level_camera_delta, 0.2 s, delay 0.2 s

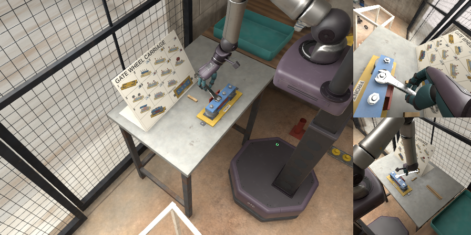R 94 1002 906, -1 100 -2, -88 -2 -48, 13, tips 16 32 125, 24 59 126, 6 60 125, -10 44 56, -22 42 51. Base. Camera 1883, -5 81 59, 100 6 0

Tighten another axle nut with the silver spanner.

R509500505500513501488t502518494i497488495m499493497r500500500l500500500 B500500500
